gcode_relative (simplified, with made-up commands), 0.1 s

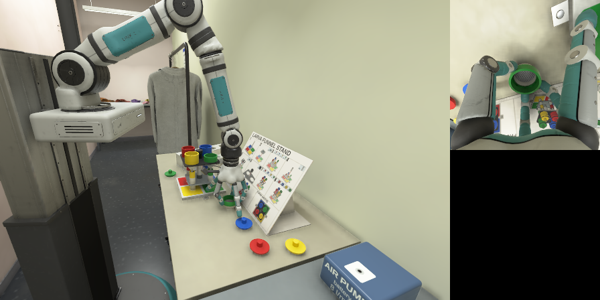R 516 21 29, 0 0 -100, 85 52 0, 55, tips 0 -35 147, 105 -34 136, 21 29 147, -21 29 147, -102 -33 139. Base. Camera 442 -684 473, 7 94 -32, 100 -7 2

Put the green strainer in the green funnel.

G91 G1 X0.0 Y0.0 Z2.0 A0.0 B0.0 C0.0 S40.3
M100 (little) -1.0 -0.7 -0.2
